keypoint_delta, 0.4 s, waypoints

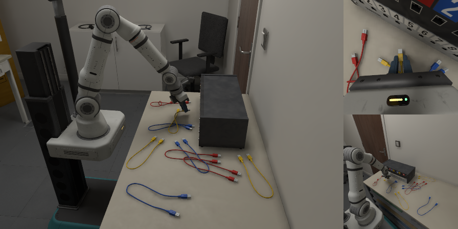R 60 705 1247, 33 93 17, 47 0 -88, 12. Base. Camera 745, -1 51 86, 100 1 0

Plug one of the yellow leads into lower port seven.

R492494482543493448512493465 B500500500
